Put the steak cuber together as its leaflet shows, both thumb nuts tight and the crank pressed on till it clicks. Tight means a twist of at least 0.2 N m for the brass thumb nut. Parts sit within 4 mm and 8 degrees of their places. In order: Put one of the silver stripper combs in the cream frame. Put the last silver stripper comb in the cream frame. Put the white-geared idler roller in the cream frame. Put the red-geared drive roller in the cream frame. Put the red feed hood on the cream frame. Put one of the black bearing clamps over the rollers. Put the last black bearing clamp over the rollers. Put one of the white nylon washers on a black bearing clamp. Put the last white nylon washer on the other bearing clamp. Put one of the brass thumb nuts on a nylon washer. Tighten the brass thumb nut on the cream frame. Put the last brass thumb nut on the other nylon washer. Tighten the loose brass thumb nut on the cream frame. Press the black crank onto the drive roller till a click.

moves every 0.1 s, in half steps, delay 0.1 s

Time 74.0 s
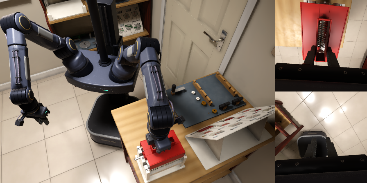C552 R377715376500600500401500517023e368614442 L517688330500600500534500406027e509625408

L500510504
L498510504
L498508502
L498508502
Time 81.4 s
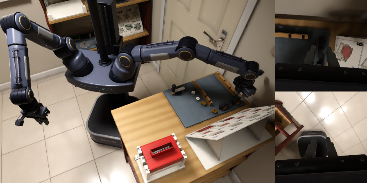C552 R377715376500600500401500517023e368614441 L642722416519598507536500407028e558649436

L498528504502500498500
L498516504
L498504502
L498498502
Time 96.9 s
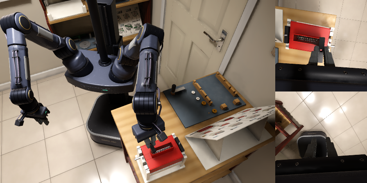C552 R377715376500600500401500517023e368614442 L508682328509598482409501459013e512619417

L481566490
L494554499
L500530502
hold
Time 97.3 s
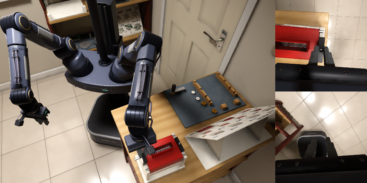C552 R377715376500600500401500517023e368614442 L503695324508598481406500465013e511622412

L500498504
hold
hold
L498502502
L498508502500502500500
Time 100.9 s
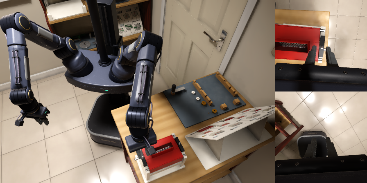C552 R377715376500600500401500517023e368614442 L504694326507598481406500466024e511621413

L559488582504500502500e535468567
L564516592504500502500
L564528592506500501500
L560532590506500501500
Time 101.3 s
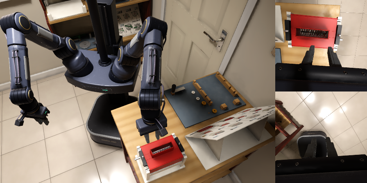C552 R377715376500600500401500517023e368614442 L515689341506598483406500466034e517614428

L564536592
L562536590504500502500
L562536590506500501500
L561536588506500501500
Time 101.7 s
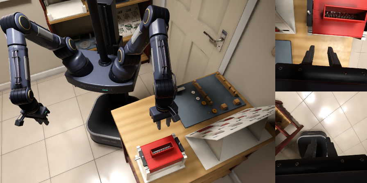C552 R377715376500600500401500517023e368614441 L528697360505599486406500466034e520609441

L563536590504500502500
L561534588504500502500
L561534588504500502500
L559536588504500502500
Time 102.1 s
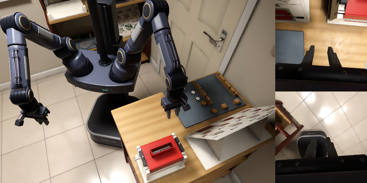C552 R377715376500600500401500517023e368614441 L542705379503599490406500466034e519607449

L562536590506500501500
L562536590
L561536588504500502500
L561534588506500501500
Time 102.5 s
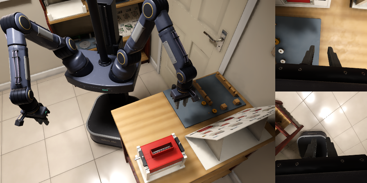C552 R377715376500600500401500517023e368614441 L555713398502600493406500466034e519606453

L564536592
L562536590504500500500
L562536590506500501500
L561534586
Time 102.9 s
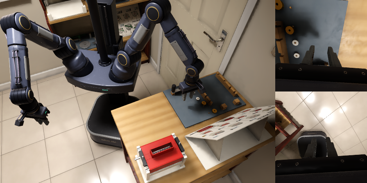C552 R377715376500600500401500517023e368614441 L569721416501600496406500466034e523608452

L557534583504500500500
L545526570504500500500
L531518549
L517508528e517508506
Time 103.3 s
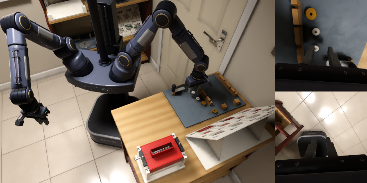C552 R377715376500600500401500517023e368614441 L581729433500600500406500466034e530612450

Le507502507
hold
hold
hold
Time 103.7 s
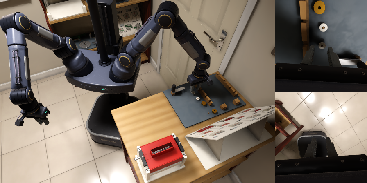C552 R377715376500600500401500517023e368614441 L583730436500600500406500466034e532613451

hold
L498512500
L498526500
L498530500
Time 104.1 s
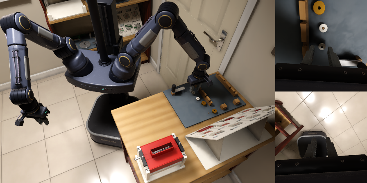C552 R377715376500600500401500517023e368614441 L583732436500600500406500466034e533614450

L498524500
hold
L498502502
L498498502500500500500
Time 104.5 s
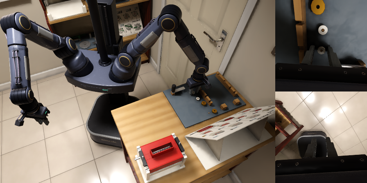C552 R377715376500600500401500517023e368614441 L583736436500600500406500466034e536616449

hold
L498498502500500500466
hold
hold
L500498502
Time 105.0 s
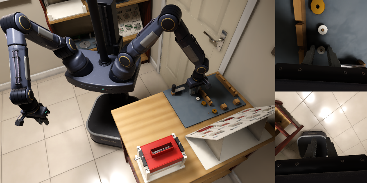C552 R377715376500600500401500517023e368614441 L582736436500600500406500466024e536616449

hold
hold
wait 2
L498470500
L496442496
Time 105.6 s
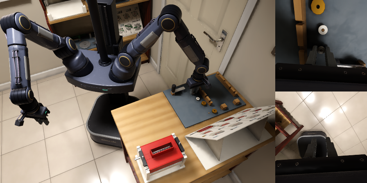C552 R377715376500600500401500517023e368614441 L583736436500600500406500466020e536616449

L487424475
L479424452
L471432431
L467442417
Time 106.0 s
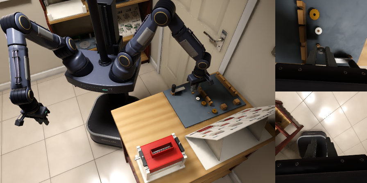C552 R377715376500600500401500517023e368614441 L580722431500600500406500466020e527610451

L465454413
L463460409
L463466409
L462466407
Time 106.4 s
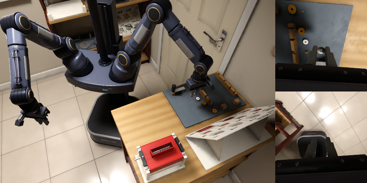C552 R377715376500600500401500517023e368614441 L573712412500600500406500466020e523608451

L462466407
L460466408
L463468409
L462466407
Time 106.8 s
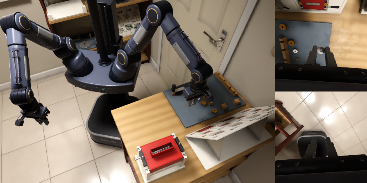C552 R377715376500600500401500517023e368614441 L565705392500600501406500466020e524609447

L462466407
L460466406
L462466407
L463468409e508532445
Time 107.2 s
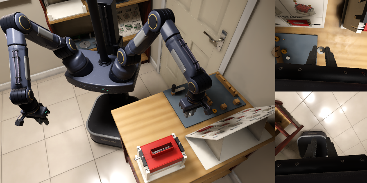C552 R377715376500600500401500517023e368614441 L557698371500600501406500466020e525613437

L462470405
L463478409500498500500
L463492411
L466508419
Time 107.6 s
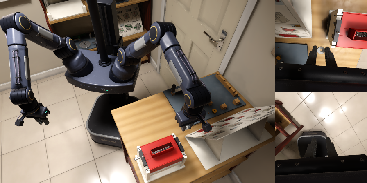C552 R377715376500600500401500517023e368614442 L550692351500600501406500466020e525621424

L476524442498500500500
L487532471
L495522492
hold
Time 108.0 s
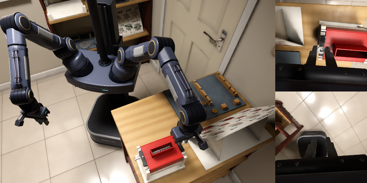C552 R377715376500600500401500517023e368614442 L545697338500600501406500465020e524628413

hold
hold
L498500504
L497500508
L495500513
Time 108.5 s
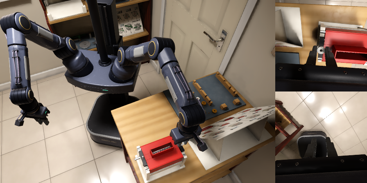C552 R377715376500600500401500517023e368614442 L544698338500600500406500465020e524629413

L495500513
L495502511
L497504508
L499508506
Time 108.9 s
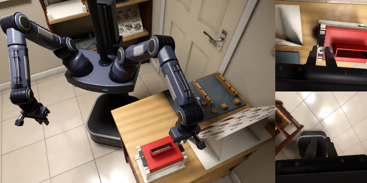C552 R377715376500600500401500517023e368614442 L544699339500600500406500465020e524627415

L498508502
L498508502
L498508502
L498510502
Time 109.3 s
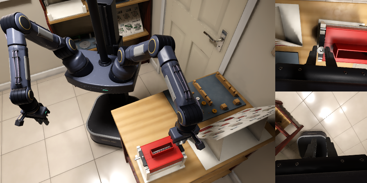C552 R377715376500600500401500517023e368614442 L543701340500600500406500465020e524627415

L498510502
L498508502
L500508502
L500506504
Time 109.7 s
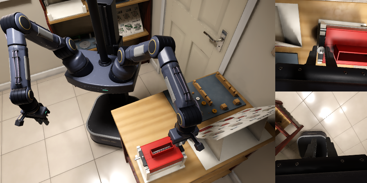C552 R377715376500600500401500517023e368614442 L543703340500600500406500465020e524628414

L498502504
hold
L498500502
hold
L498498502
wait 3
L498498502500500500510
hold
hold
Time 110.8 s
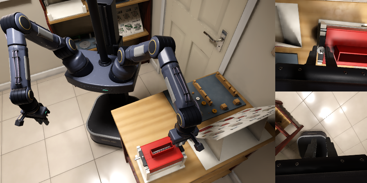C552 R377715376500600500401500517023e368614442 L543704340500600500406500465020e524628414

hold
hold
hold
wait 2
L498470502
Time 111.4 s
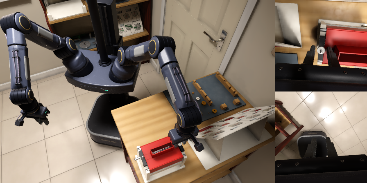C552 R377715376500600500401500517023e368614442 L543704340500600500406500465030e524628414

L501444506500500500504
L508434523
L521446544
L533480569
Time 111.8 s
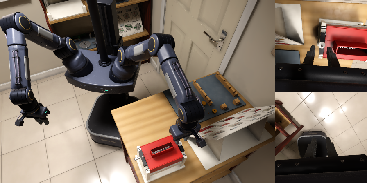C552 R377715376500600500401500517023e368614442 L544695341500600500406500465030e524625416

L541516584
L546538592
L545542590
L545542590
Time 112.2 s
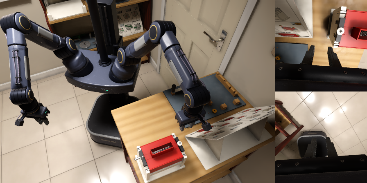C552 R377715376500600500401500517023e368614442 L553696357500600500406500465034e526618429

L543542590
L543542590
L543540590
L545542590
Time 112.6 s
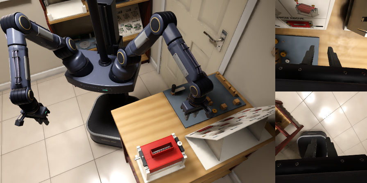C552 R377715376500600500401500517023e368614442 L562706376500600500406500465034e527614438

L543542588500502498500
L545542590
L543542590
L543544590
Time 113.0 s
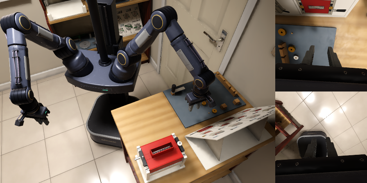C552 R377715376500600500401500517023e368614441 L572715395500600500406500466034e528613443

L543542590
L545540588
L540536578
L533532567
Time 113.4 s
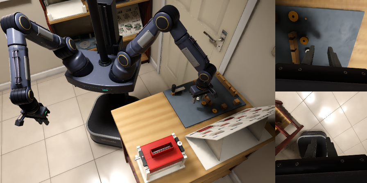C552 R377715376500600500401500517023e368614441 L582725413500600500406500466034e532615446

L523522550
L511510527
hold
hold
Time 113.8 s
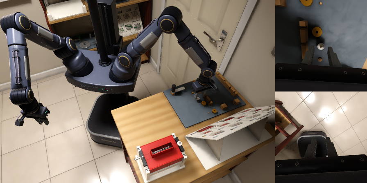C552 R377715376500600500401500517023e368614441 L587730424500600500406500466034e536617447

hold
hold
L498512502
L498524502
L498528502
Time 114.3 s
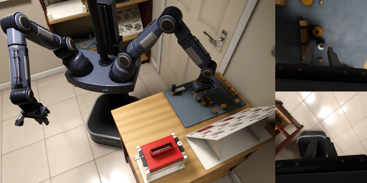C552 R377715376500600500401500517023e368614441 L587731424500600500406500466034e536617447

L500522502
L498514502e512508503
hold
hold
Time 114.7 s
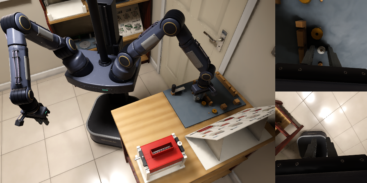C552 R377715376500600500401500517023e368614441 L587736424500600500406500466034e539620446

hold
L500498500500500500466
hold
L498498502
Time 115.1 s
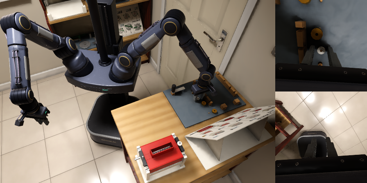C552 R377715376500600500401500517023e368614441 L587736424500600500406500466033e539620446

hold
hold
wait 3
L498468500
L494438497
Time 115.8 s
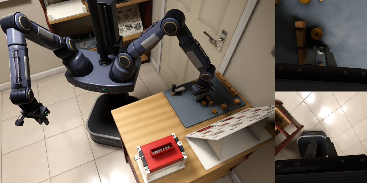C552 R377715376500600500401500517023e368614441 L587736424500600500406500466020e539620446

L477422476
L459426456
L445434437
L438448428
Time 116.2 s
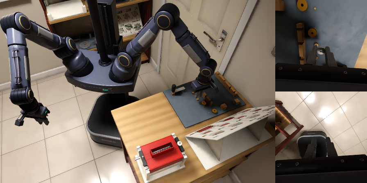C552 R377715376500600500401500517023e368614441 L583722419501600500406501466020e531613449

L434460422
L431466419
L432470421
L434470422
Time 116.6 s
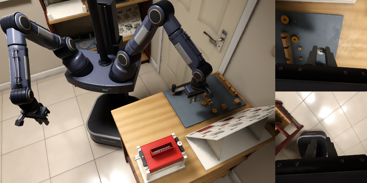C552 R377715376500600500401500517023e368614441 L569713402500600501406501466020e525609449

L430470421
L430472421
L431472419
L434472420
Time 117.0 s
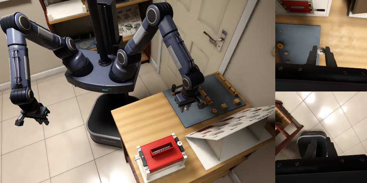C552 R377715376500600500401500517023e368614441 L555707384500600501406501466020e523610445

L431472419
L429472419
L429470419
L434470422e499522450
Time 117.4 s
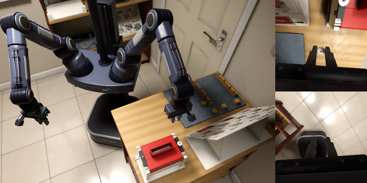C552 R377715376500600500401500517023e368614441 L540701367500600501406501466020e523612437

L432472421
L432472421498498500500
L429472419
L432472421
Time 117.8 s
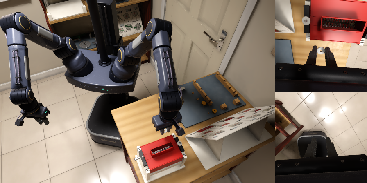C552 R377715376500600500401500517023e368614441 L526695349500600501406500466020e521617425

L431474419
L432480421
L436496426
L443514435
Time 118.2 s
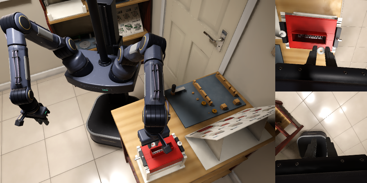C552 R377715376500600500401500517023e368614442 L511690332500600501406500465020e514625410

L464534461
L487542487
L500526502
hold
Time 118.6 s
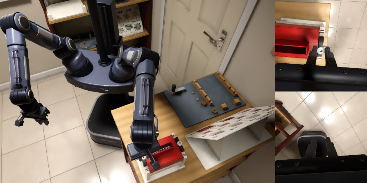C552 R377715376500600500401500517023e368614442 L503696322501600500406501465020e508633401

hold
hold
hold
L499500506
L497502510
